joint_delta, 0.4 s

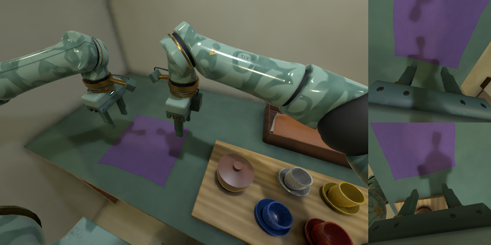R joints 106 -12 -83 73 -130 119 132, 456 137 134, 0 0 -100, 100 5 0, 55. L joints 81 77 -59 123 133 -124 1, 422 361 111, 0 0 -100, -100 -6 0, 56. Torso joints 215. Base. Head 22 47. Camera 195 30 448, 63 25 -73, 37 -93 0

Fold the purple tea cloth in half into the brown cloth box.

R474438492461488477529500 L501501500502500500503500 B500500500
